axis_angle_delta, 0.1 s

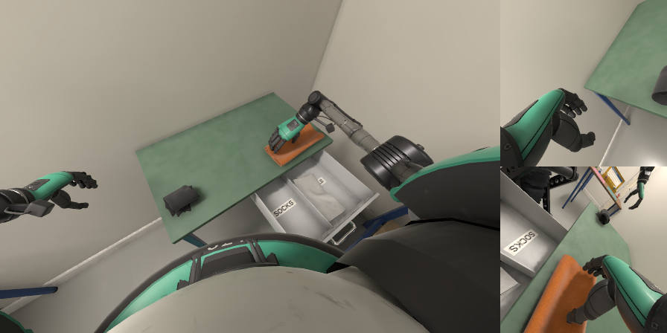R 498 -283 846, 13 2 -99, -28 96 -2, 88, tips 15 -5 124, 21 98 126, 4 99 125, -12 99 122, -28 98 106. L 387 400 950, 9 -1 -100, -98 18 -9, 44, tips 15 -17 124, 21 -76 125, 4 -77 125, -12 -77 122, -28 -79 109. Base. Head -14 56. Camera 78 -17 1416, 52 -14 -84, -25 -97 1

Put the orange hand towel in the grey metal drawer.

right position: 0.1 -0.2 -1.2; rotation: 0.21 -0.14 0.97 6.2; thumb: 0.0 0.1 0.0; middle: 0.0 0.0 0.0; ring: 0.0 0.0 0.0; little: 0.0 0.0 0.0
left position: 0.0 0.0 0.0; gripper: 4.4; thumb: 0.0 0.0 0.0; index: 0.0 -0.1 0.0; middle: 0.0 0.0 0.0; ring: 0.0 0.0 0.0; little: 0.0 0.0 0.0
base: 0.0 0.0 0.0
head: 0.2 0.0
